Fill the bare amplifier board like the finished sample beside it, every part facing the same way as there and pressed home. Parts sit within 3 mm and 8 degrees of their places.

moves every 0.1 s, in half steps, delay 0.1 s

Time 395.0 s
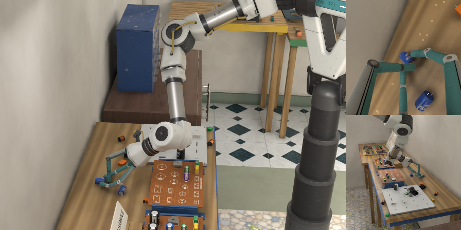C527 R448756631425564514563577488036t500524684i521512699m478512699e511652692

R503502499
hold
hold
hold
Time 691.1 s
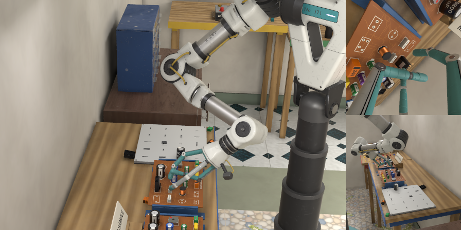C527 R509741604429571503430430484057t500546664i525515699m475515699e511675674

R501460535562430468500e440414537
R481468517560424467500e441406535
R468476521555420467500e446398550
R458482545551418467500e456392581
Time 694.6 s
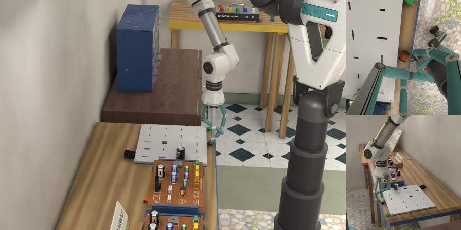C527 R543754701500600500590500456057t500546664i525515699m475515699e523607748

hold
hold
hold
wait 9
R496510500
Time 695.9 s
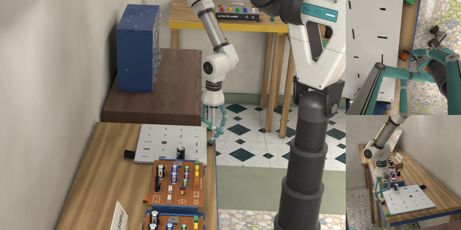C527 R542754700500600500590500456057t500546664i525515699m475515699e523607748

R492520502
R493526501
R496524500
R500518500
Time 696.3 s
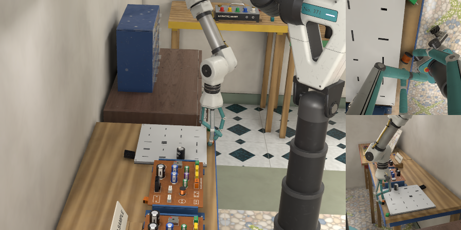C527 R541757701500600500590500456057t500546664i525515699m475515699e522609747

R503510499
hold
hold
R501500498
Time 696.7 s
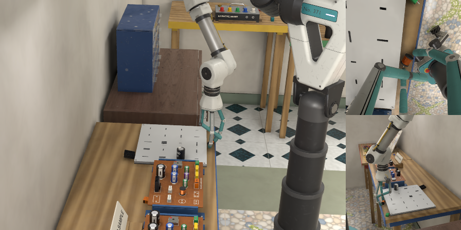C527 R541759701500600500590500456057t500546664i525515699m475515699e521611746

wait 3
Ri496498502m504498502
hold
hold
Ri495497500m506496500
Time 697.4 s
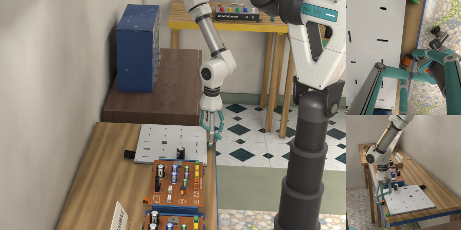C527 R541760701500600500590500456053t500546664i523513701m477513701e520612746

Ri494497500m506496500
Ri494496500m506496500
Ri494496500m507496499
Ri493496499m507496499
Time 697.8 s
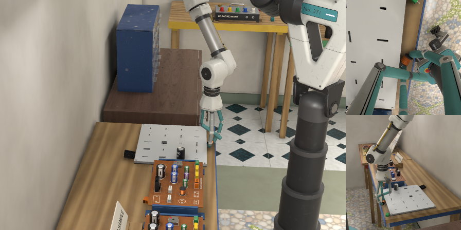C527 R541760701500600500590500456045t500546664i518510701m483510701e520611746

hold
Rm504497499
Ri494498499
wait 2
R496478500
R487458499500502500500
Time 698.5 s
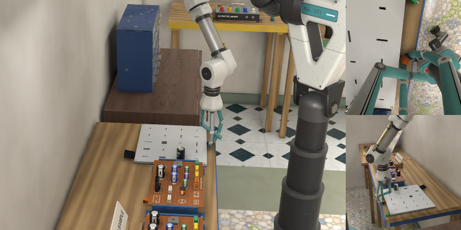C527 R541759701500600500590500456042t500546664i517509702m485509702e520611746

R466442504500520500500
R441436506500540500500
R415442507500564500500e544432525
R400448503501578503500e538448519
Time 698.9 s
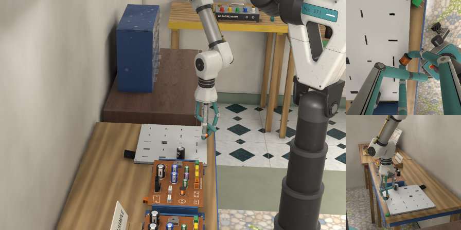C527 R534750702500600500582500443042t500546664i516509702m484507702e524602749

R400456489501590503500
R410464477501598503500
R422470463499602502500
R433478455499606502500
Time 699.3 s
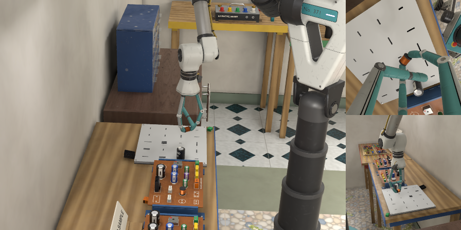C527 R518743700499600500542501409042t500546664i516509702m484507702e529596751

R443484450499606502500
R452490447501608503500
R458494449499608502500
R464498450499608502500
